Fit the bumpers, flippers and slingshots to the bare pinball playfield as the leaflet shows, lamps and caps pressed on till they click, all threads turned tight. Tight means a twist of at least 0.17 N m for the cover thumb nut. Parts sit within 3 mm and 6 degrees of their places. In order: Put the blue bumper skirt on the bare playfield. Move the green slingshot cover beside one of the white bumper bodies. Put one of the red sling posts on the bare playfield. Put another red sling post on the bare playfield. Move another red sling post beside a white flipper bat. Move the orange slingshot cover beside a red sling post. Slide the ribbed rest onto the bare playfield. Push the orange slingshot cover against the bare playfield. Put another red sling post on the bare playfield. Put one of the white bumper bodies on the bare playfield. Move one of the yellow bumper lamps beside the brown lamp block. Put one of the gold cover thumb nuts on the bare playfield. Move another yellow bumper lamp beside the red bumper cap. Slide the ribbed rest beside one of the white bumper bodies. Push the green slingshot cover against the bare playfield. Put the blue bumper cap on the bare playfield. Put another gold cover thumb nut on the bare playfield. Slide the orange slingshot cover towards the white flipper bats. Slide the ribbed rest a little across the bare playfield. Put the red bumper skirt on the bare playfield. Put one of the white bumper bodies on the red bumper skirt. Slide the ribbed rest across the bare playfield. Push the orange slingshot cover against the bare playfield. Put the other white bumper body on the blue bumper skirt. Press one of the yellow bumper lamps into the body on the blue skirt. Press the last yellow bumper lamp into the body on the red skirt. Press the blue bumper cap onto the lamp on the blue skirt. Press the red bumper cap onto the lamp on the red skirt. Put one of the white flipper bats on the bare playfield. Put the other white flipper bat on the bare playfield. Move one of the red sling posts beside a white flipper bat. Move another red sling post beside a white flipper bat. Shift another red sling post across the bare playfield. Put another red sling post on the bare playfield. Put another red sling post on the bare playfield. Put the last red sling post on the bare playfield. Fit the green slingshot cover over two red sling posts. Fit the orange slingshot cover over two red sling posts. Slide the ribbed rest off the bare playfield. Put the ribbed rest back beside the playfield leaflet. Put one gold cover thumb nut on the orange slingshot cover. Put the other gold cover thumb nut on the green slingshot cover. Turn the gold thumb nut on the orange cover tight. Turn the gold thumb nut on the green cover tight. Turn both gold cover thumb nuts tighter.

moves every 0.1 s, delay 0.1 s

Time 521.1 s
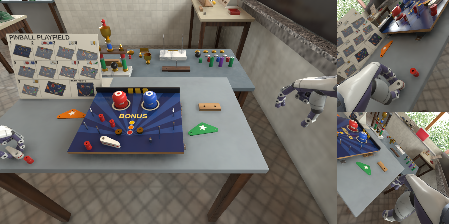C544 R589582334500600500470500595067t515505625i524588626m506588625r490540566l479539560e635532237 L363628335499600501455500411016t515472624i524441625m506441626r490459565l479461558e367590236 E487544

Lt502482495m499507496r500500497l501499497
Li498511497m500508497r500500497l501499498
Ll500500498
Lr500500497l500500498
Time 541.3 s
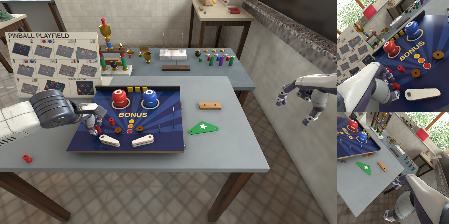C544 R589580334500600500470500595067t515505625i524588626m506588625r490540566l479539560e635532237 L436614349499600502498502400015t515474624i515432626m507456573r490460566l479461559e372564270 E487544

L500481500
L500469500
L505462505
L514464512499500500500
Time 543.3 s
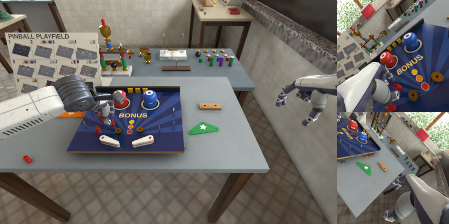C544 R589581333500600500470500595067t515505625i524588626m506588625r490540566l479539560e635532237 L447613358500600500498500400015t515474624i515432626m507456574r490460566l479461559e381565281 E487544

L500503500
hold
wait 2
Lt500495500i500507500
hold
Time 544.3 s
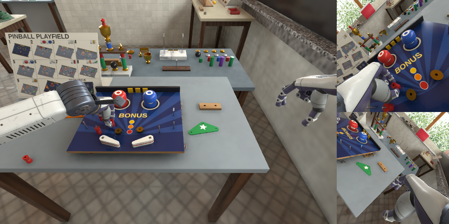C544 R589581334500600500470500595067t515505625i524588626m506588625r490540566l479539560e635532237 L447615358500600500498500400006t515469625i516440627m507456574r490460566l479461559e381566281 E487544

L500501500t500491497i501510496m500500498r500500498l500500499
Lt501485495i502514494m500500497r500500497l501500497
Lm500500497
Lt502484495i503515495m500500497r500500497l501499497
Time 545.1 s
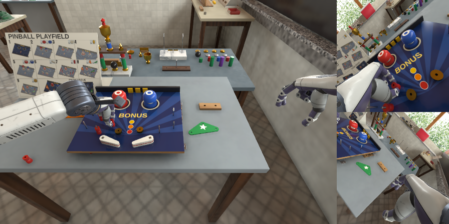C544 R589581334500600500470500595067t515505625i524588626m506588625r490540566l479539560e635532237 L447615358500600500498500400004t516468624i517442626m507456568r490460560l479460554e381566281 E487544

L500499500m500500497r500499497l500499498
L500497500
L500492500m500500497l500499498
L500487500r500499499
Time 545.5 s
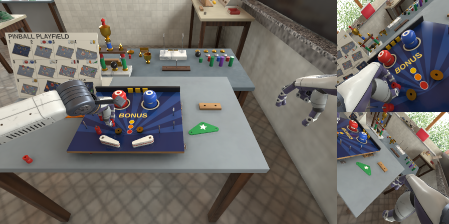C544 R589581333500600500470500595067t515505625i524588626m506588625r490540566l479539560e635532237 L447614358500600500498500400004t516468624i517442626m507456565r490459557l478459552e381565281 E487544

L503477499e501488503
L509465498t501486496m500499499r499499499e504481507
L523462495e510480513
L539473492e520486521
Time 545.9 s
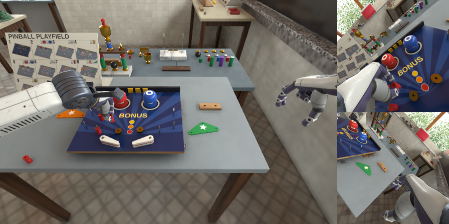C544 R589581334500600500470500595067t515505625i524588626m506588625r490540566l479539560e635532237 L451602358500600500498500400004t516468624i517442626m507455563r490458556l478459551e383559283 E487544

L551486489e526494525
L555495489e531496527
L556499489e534497527
L556500488
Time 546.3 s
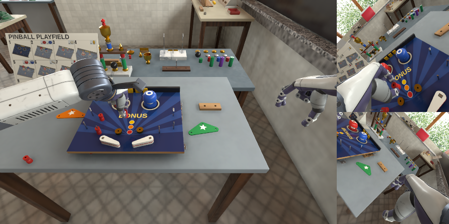C544 R589581333500600500470500595067t515505625i524588626m506588625r490540566l479539560e635532237 L468599353500600500498500400005t516468624i517442626m507455563r490458556l478459551e394558293 E487544

L555502488
L552503489
L540509492
L522514495
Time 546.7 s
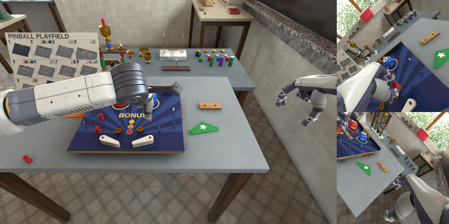C544 R589580333500600500470500595067t515505625i524588626m506588625r490540566l479539560e635532237 L491600348500600500498500400005t516468624i517442626m507455563r490458556l478459551e409558302 E487544

L507514498
hold
hold
L500500500
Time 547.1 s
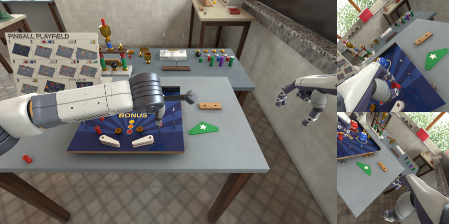C544 R589580333500600500470500595067t515505625i524588626m506588625r490540566l479539560e635532237 L493603348500600500498500400005t516468624i517442626m507455563r490458556l478459551e411560302 E487544

hold
hold
L498501501502500501500t502486495r500499499
L498501501503500502500
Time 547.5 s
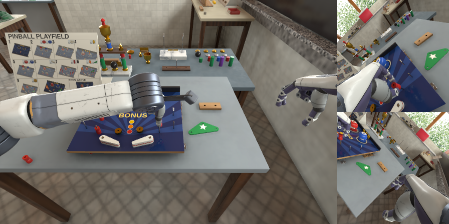C544 R589580333500600500470500595067t515505625i524588626m506588625r490540566l479539560e635532237 L493603348500600500498500400005t516468624i517442626m507455563r490458556l478459551e411560302 E487544

L499501501503499502500
L500501501
L500503501
L500504500
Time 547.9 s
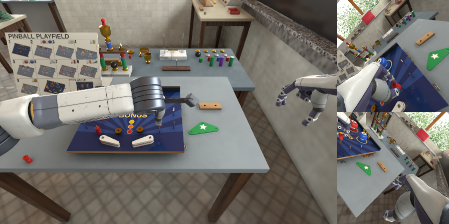C544 R589580334500600500470500595067t515505625i524588626m506588625r490540566l479539560e635532237 L492604348498600503499503400004t517467624i517442626m507455563r490457556l478459551e411560302 E487544

L500507500e500500500
L500509500
L500512500
L500515500
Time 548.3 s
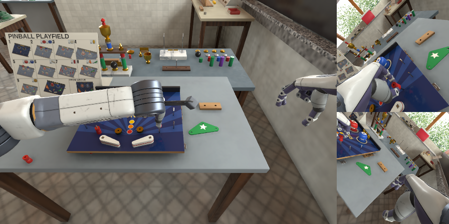C544 R589580334500600500470500595067t515505625i524588626m506588625r490540566l479539560e635532237 L492607348498600503499503400004t517467624i517442626m507455563r490457556l478459551e411561302 E487544

L500517500
L500516500
L500513500
L500509500
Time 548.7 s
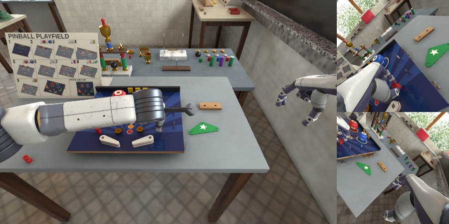C544 R589580334500600500470500595067t515505625i524588626m506588625r490540566l479539560e635532237 L492613348498600503499503400004t517467624i517442626m507455563r490457556l478459551e411565302 E487544

hold
hold
hold
Lt500490498i501512496
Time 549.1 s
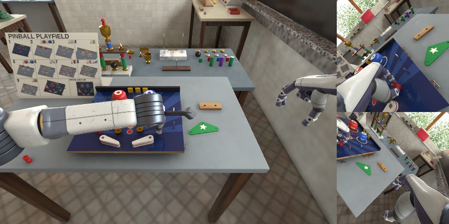C544 R589580334500600500470500595067t515505625i524588626m506588625r490540566l479539560e635532237 L492615348498600503499503400004t517467624i517442626m507455563r490457556l478459551e411565302 E487544

Lt500497499i500504499
Lt500501500i500499500
Lt500503500i500497500
Lt500504500i500495500
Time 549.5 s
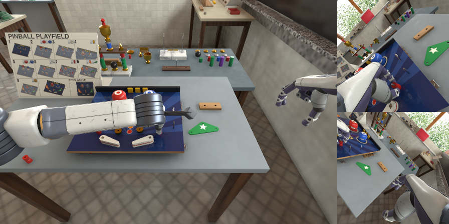C544 R589580334500600500470500595067t515505625i524588626m506588625r490540566l479539560e635532237 L492615348498600503499503400008t517470624i517440626m507455563r490457556l478459551e411565302 E487544

Lt499508500i499490499m500502503r500500503l500500503
Lt499505500i499493499m500501504r500501504l500501503
Lt499501500m499501509r500502507l501502506
Lt499498500i499500500m499500506r500501504
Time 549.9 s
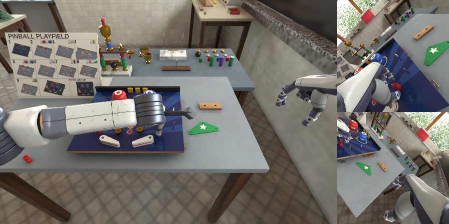C544 R589580334500600500470500595067t515505625i524588626m506588625r490540566l479539560e635532237 L492615348498600503499503400016t516475624i516431625m506457570r490459562l478460556e411565302 E487544

Lm500500506r500499503l500500503
L500499500m500500502r500500502l500500502
L500492500t499500500m500500502r500500502
L500482500
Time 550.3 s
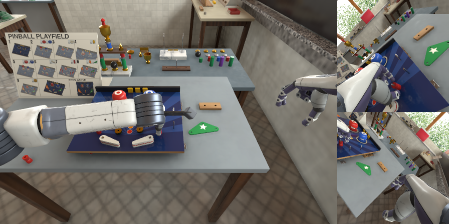C544 R589580333500600500470500595067t515505625i524588626m506588625r490540566l479539560e635532237 L492614348498600503499503400015t515474624i515432625m506457573r490459564l478461558e411565302 E487544

L497466501r500501501l501500501e497480501
L491456503500501500500r500501501e492473499
L474462508500504500500
L457477512499506499500r500500501
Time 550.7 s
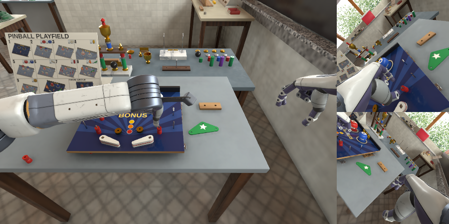C544 R589580333500600500470500595067t515505625i524588626m506588625r490540566l479539560e635532237 L488599350498600504497504400015t515474624i515432625m506457573r490460565l479461559e407556301 E487544

L444491516499507499500
L442497517499508499500
L441500518499508500500e461501471
L442500517499508500500e465499471
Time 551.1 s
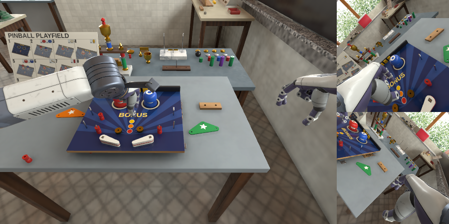C544 R589580334500600500470500595067t515505625i524588626m506588625r490540566l479539560e635532237 L464597357499600502485502401015t515474624i515432625m506457574r490460566l479461559e391557290 E487544

L443500517499507500500e469499472
L442501517499507499500e474502474
L444502517499507499500e479504477
L448505515499507500500e483503480
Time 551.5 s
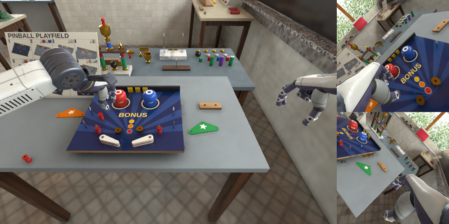C544 R589581334500600500470500595067t515505625i524588626m506588625r490540566l479539560e635532237 L442598364500600500476500403015t515474624i515432625m506457574r490460566l479461559e380558280 E487544

L466512510
L483515505500502500500
L497512501
hold
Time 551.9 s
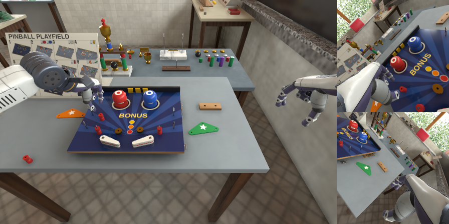C544 R589581333500600500470500595067t515505625i524588626m506588625r490540566l479539560e635532237 L435602366500600500473500404015t515474624i515432625m506457574r490460566l479461559e377560277 E487544

hold
L500500500
hold
L500504501
L500510500
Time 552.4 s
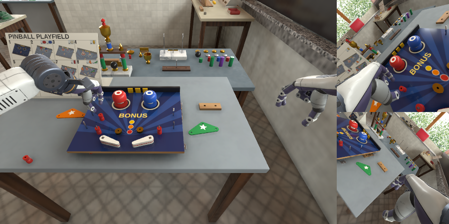C544 R589581333500600500470500595067t515505625i524588626m506588625r490540566l479539560e635532237 L435603366500600500473500404015t515474624i515432625m506457574r490460566l479461559e377560277 E487544

L500519500500500501500
L499527499
L500528500
L499523500
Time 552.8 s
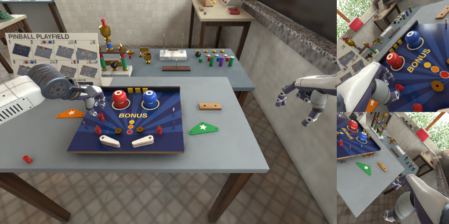C544 R589581333500600500470500595067t515505625i524588626m506588625r490540566l479539560e635532237 L435612366499600500473500404015t515474624i515432625m506457574r490460566l479461559e378564277 E487544

L500513500
L500506500
hold
L500500500
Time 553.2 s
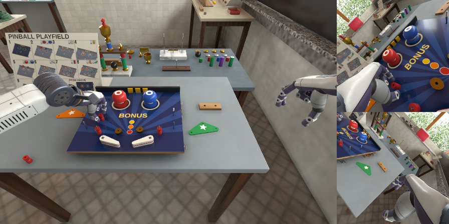C544 R589581333500600500470500595067t515505625i524588626m506588625r490540566l479539560e635532237 L435615366499600500473500404015t515474624i515432625m506457574r490460566l479461559e378566277 E487544

hold
Lt500495500i500505500
hold
Li500505500
Lt500496500i500505500
Lt500496500i501505500
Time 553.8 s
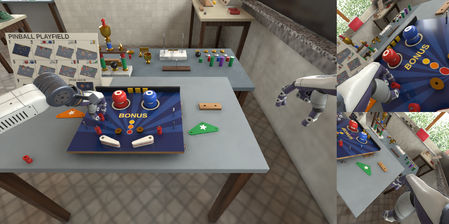C544 R589581334500600500470500595067t515505625i524588626m506588625r490540566l479539560e635532237 L435615366499600500473500404007t515469624i515437626m506457574r490460566l479461559e378566277 E487544

Lt500496500i501506500
Lt500498499i500504499
Lt501492498i501509497m500500499r500500498l500500499
Lt501487496i502513495m500500497r500500497l500500497
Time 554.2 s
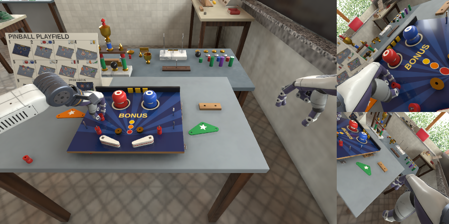C544 R589581334500600500470500595067t515505625i524588626m506588625r490540566l479539560e635532237 L435615366499600500473500404005t515468625i515440626m506457574r490460566l479461559e378566277 E487544

Lt501485495i502513495
Lt501484495i502514495m500500497r500500497l501500497
Lm500500497r500500497
Lt501486495m500500497l501499498
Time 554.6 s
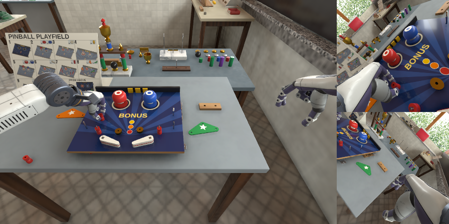C544 R589581334500600500470500595067t515505625i524588626m506588625r490540566l479539560e635532237 L435615366499600500473500404003t515467624i516441625m506456570r490460562l479461556e378566277 E487544

Lm500500497r500500497l500500498
hold
Lm500500497r500499497l500500498
hold
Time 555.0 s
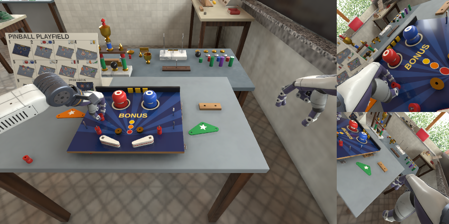C544 R589581333500600500470500595067t515505625i524588626m506588625r490540566l479539560e635532237 L435615366499600500473500404003t515466624i516441625m506456567r490460559l479460553e378566277 E487544

L500498500t501486496m500500497r500499498l500499498
L500495500
L500489500
L500482500m500499499r499499499l500499499
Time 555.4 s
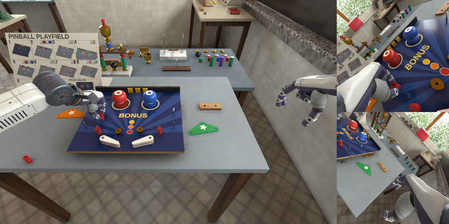C544 R589581333500600500470500595067t515505625i524588626m506588625r490540566l479539560e635532237 L435613366499600500473500404003t515466624i516441625m507456564r490459557l478459552e378565277 E487544

L497468502e499483502
L492459504
L478468510
L467488515
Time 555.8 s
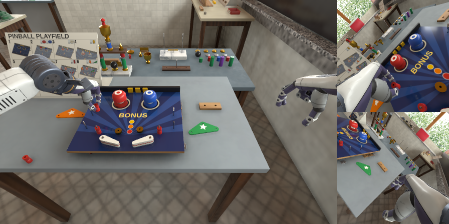C544 R589580334500600500470500595067t515505625i524588626m506588625r490540566l479539560e635532237 L429599369499600500473500404004t515466624i516441625m507455563r490458556l478458551e377559277 E487544

L471507513
L485515507
L497512502
hold
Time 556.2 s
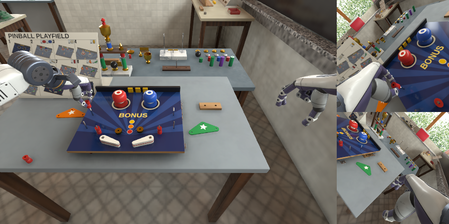C544 R589580333500600500470500595067t515505625i524588626m506588625r490540566l479539560e635532237 L424603372500600500473500404004t515466624i516441625m507455563r490458556l478458551e377560276 E487544

hold
hold
hold
L499501500500500499500
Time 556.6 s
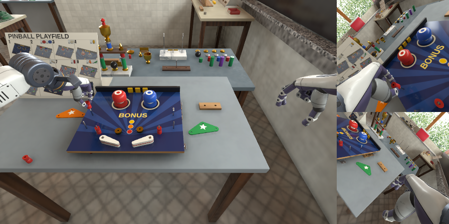C544 R589580333500600500470500595067t515505625i524588626m506588625r490540566l479539560e635532237 L424603372500600500473500404004t515466624i516441625m507455563r490458556l478458551e377561276 E487544

L499501500501500499500
L499503501501500499500
L499505500
L500507500
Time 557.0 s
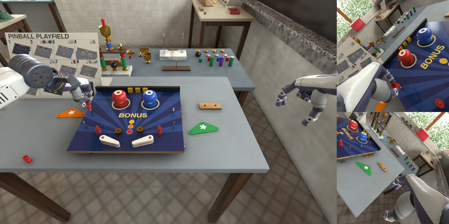C544 R589580333500600500470500595067t515505625i524588626m506588625r490540566l479539560e635532237 L423605372501600501473501404004t515466624i516441625m507455563r490458556l478458551e376561276 E487544

L500509500
L500513500
L500516500
L500517500
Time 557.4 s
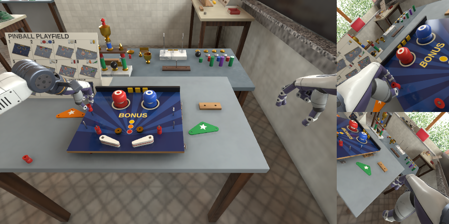C544 R589580334500600500470500595067t515505625i524588626m506588625r490540566l479539560e635532237 L423610372501600501473501404004t515466624i516441625m507455563r490458556l478458551e376563276 E487544

L500518500
L500513500
L500509500
Le500499500
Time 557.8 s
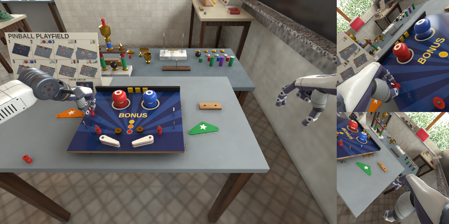C544 R589580333500600500470500595067t515505625i524588626m506588625r490540566l479539560e635532237 L423614372501600501473501404004t515466624i516441625m507455563r490458556l478458551e377566275 E487544

hold
hold
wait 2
Lt500493498i501507498
Lt500501500i500501500
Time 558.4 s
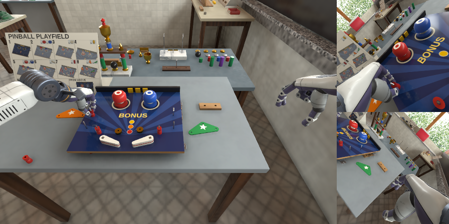C544 R589581333500600500470500595067t515505625i524588626m506588625r490540566l479539560e635532237 L423615372501600501473501404004t515466624i516441625m507455563r490458556l478458551e377566275 E487544

Lt500502500i500498500
Lt500504500i499496500
Lt500507500i500492500m500500502r500501502l500501501
Lt500506500m500501505r501503503l501503503
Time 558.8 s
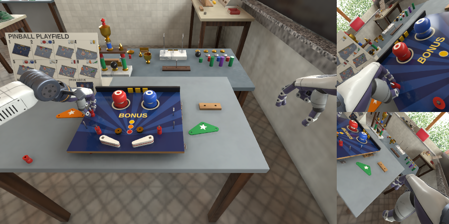C544 R589581333500600500470500595067t515505625i524588626m506588625r490540566l479539560e635532237 L423615372501600501473501404009t515470624i515437626m507455563r490458556l478458551e377566275 E487544

Lt500503500i500496500m500501504r500501506l501502505
Lm500501506r500500504
Lm500500505r500501503l500500502
Lm500500505r500500502l500500502
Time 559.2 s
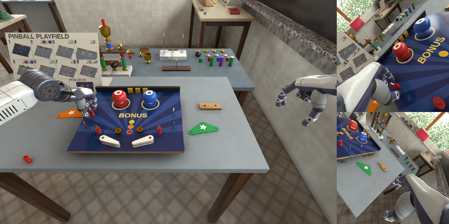C544 R589581333500600500470500595067t515505625i524588626m506588625r490540566l479539560e635532237 L423615372501600501473501404015t515474624i515432626m507457570r490460562l479461556e377566275 E487544

L500496500r500500502
L500488500m500500502r500500502
L499474499r500500502l501500502
L498460499r500500502
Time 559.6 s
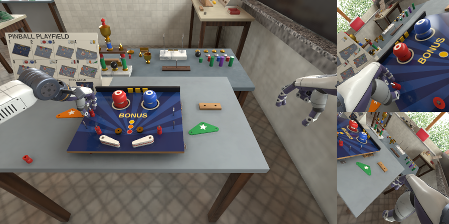C544 R589581333500600500470500595067t515505625i524588626m506588625r490540566l479539560e635532237 L423612372501600501473501404015t515474624i515432626m507457573r490460564l478461557e376564275 E487544

L488457494500501500500
L471467486500503500500l500500501e486483483
L455482478499504500500
L448493475500504500500
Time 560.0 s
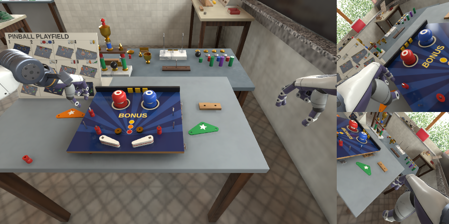C544 R589580333500600500470500595067t515505625i524588626m506588625r490540566l479539560e635532237 L413597367500600501470501405015t515474624i515432626m507457574r490460566l479461559e371558269 E487544

L447498474500505500500
L446500474500505500500
L447500475499505500500
L447501474499504500500
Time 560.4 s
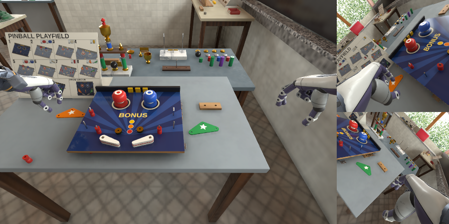C544 R589580334500600500470500595067t515505625i524588626m506588625r490540566l479539560e635532237 L395596359501600501465502407015t515474624i515432626m507457574r490460566l479461560e365559256 E487544

L446501474499505500500
L447500474500505500500e492498476
L446500474500505500500e493495478
L447500474500504500500
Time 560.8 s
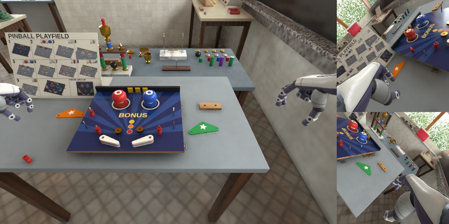C544 R589580334500600500470500595067t515505625i524588626m506588625r490540566l479539560e635532237 L374597349501600501458501409015t515474624i515432626m507457574r490460566l479461560e361558246 E487544

L446500474499504500500
L446500475499505500500
L447504475499505501500
L448509475500505501500
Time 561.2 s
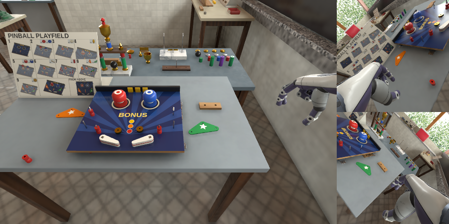C544 R589580334500600500470500595067t515505625i524588626m506588625r490540566l479539560e635532237 L350596338501600500452501412015t515474624i515432626m507457574r490460566l479461560e360558241 E487544

L456520479500504501500
L469535485
L485541493499501500500
L494534497
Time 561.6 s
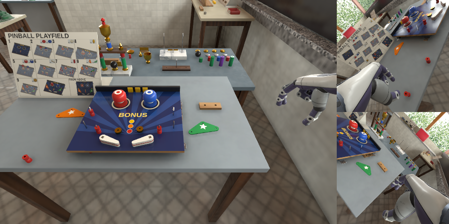C544 R589580334500600500470500595067t515505625i524588626m506588625r490540566l479539560e635532237 L338606332500600500449500414015t515474624i515432626m507457574r490460566l479461560e360561241 E487544

L499520500
L500509500
hold
hold
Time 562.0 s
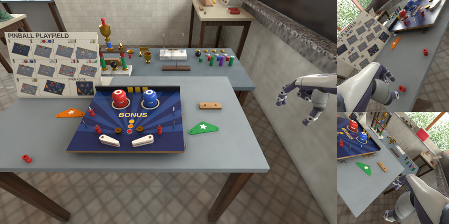C544 R589580334500600500470500595067t515505625i524588626m506588625r490540566l479539560e635532237 L337613331500600500449500414015t515474624i515432626m507457574r490460566l479461560e360563242 E487544

hold
L500506501e500497501
L499513501e502501500
L499522502501501501500e502506502
L499528501e502510503
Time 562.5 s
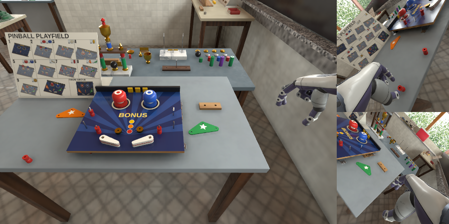C544 R589580334500600500470500595067t515505625i524588626m506588625r490540566l479539560e635532237 L336618332500600500449500414015t515474624i515432626m507457574r490460566l479461560e361564242 E487544

L499526501
L500518500
L500509500
hold
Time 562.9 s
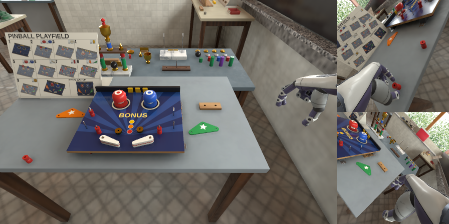C544 R589580333500600500470500595067t515505625i524588626m506588625r490540566l479539560e635532237 L336626332500600500448500415015t515474624i515432626m507457574r490460566l479461560e361567243 E487544

hold
Lt500495500i500506500
hold
Lt500495500i500507500
